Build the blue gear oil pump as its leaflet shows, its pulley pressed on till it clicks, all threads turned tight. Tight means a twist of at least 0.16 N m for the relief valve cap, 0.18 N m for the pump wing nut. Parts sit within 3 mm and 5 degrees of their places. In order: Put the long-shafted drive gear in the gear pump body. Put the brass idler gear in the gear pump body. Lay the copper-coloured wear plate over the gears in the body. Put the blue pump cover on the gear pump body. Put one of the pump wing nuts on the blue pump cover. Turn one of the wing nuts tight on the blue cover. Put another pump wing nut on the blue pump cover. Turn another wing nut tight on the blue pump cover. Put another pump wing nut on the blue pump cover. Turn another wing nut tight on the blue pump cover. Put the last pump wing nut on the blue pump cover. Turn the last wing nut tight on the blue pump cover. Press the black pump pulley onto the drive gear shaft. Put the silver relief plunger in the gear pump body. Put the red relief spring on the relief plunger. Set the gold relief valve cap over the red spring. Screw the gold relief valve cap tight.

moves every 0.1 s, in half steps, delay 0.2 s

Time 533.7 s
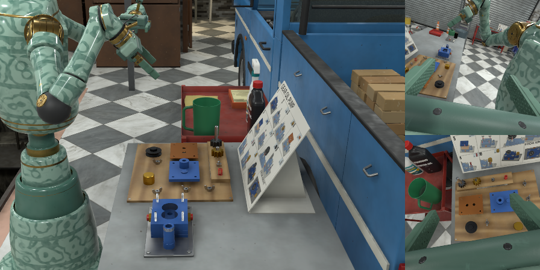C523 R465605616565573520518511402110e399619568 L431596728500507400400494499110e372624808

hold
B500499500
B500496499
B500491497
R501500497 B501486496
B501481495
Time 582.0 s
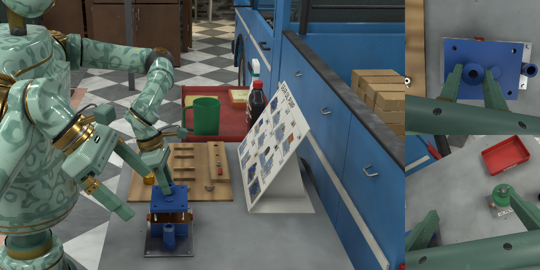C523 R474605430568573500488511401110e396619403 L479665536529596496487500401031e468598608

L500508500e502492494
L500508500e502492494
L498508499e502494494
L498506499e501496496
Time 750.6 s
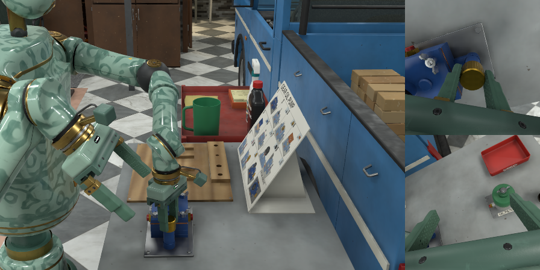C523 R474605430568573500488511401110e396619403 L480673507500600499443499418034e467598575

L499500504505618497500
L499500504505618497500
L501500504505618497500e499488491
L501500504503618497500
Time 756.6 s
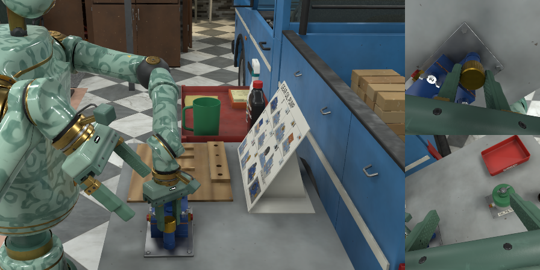C523 R474605430568573500488511401110e396619403 L480674507500600499414499449034e467596575

L501500504505618497500
L501500504505618497500
L501500504503618497500
L501500503503618499500
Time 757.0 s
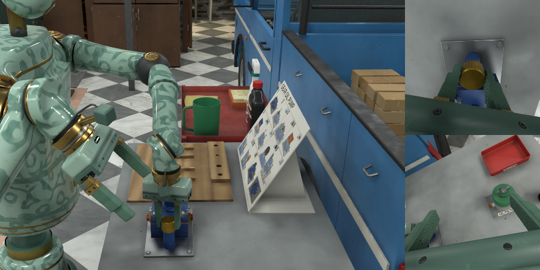C523 R474605430568573500488511401110e396619403 L480674507500600499406500534035e467592574

L501500503503618499500
L501500504503618499500
L501500504504618499500
L501498504504590499511
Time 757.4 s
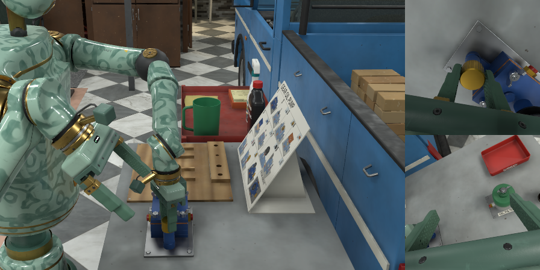C523 R473605430568573500488511401110e396619403 L479674507500600498466501594034e467589572

L501498504503546499500
hold
L500498500
L499500497500472500500
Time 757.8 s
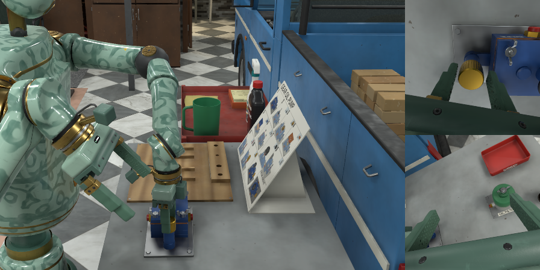C523 R474605430568573500488511401110e396619403 L480674508500600499518501598045e467587572

L500500500498426499500
L500500500498392499500e501514504
L500498500498382499500
L499500502498380499500
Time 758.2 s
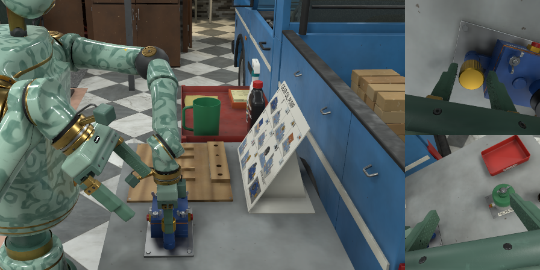C523 R474605430568573500488511401110e396619403 L480674508500600499483501599045e467588572

L499500502498380499500
L498500499498380499500
L498498499497380497500
L500498500497380497500
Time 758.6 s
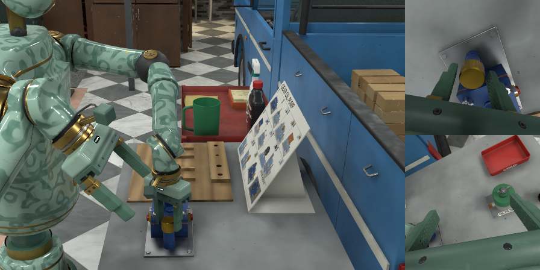C523 R474605430568573500488511401110e396619403 L480674508500600500413500549045e467591573

L500500500496380499500e501522511
L499500502498380499500
L499500502498380499500
L498500499498382499500
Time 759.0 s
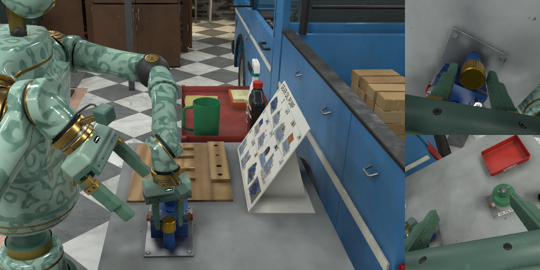C523 R473605430568573500488511401110e396619403 L480674508501600500407501463045e467594574

L498500499496382499500
L497500501498380499500
L497498501498380499500
L498498499498382499500
